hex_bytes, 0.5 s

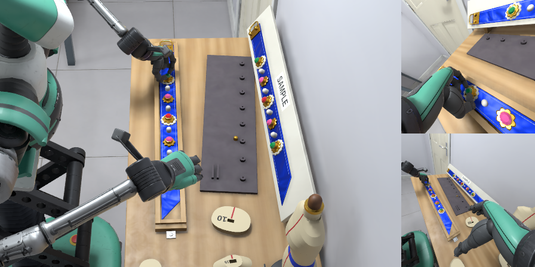R -51 1028 873, -23 91 36, 77 -6 64, 96, tips 15 -12 123, 21 106 124, 4 106 125, -13 107 122, -28 104 102. L -75 1276 1492, 17 98 -10, -49 0 -87, 7, tips 18 -32 107, 18 -62 108, 6 -45 63, -10 -43 56, -22 -42 51. Base. Camera 1305, 2 71 70, 100 -2 0

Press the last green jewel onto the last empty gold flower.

800800800800800800000800800800800800800800800800800800800800800800800800800800800800DDC7D89978F07A066790180080780D800800800800800800800800800
